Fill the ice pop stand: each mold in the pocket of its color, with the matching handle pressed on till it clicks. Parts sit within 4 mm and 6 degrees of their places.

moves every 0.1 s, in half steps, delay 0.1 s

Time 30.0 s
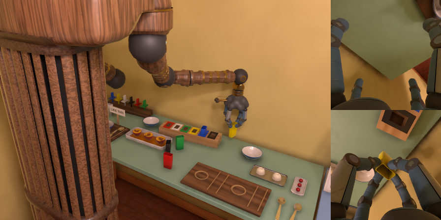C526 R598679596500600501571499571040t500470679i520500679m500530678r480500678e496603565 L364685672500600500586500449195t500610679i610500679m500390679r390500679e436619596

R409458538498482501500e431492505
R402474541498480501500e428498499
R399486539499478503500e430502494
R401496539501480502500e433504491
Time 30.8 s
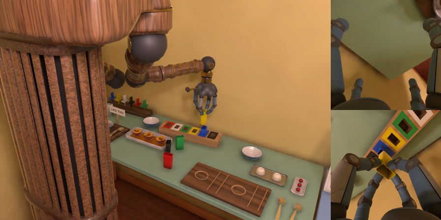C526 R556674614501600500546500589040t500470679i520500679m500530678r480500678e464606560 L364685672500600500586500449195t500610679i610500679m500390679r390500679e436619596

R468550511501494502500
R488548503
R499536498
R501520497
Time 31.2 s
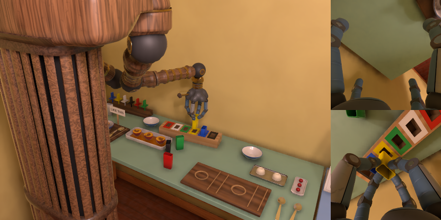C526 R549685616500600499543501590040t500470679i520500679m500530678r480500678e463610557 L364685672500600500586500449195t500610679i610500679m500390679r390500679e436619596

hold
R498500496
hold
hold
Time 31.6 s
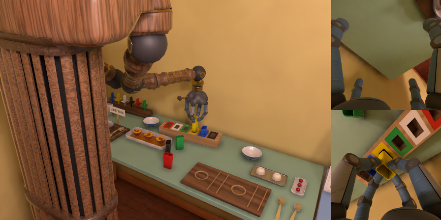C526 R549687616500600500543500590040t500470679i520500679m500530678r480500678e463610557 L364685672500600500586500449195t500610679i610500679m500390679r390500679e436619596

R501500497500498500500
R501500497501496502500
R501502497
R501504497
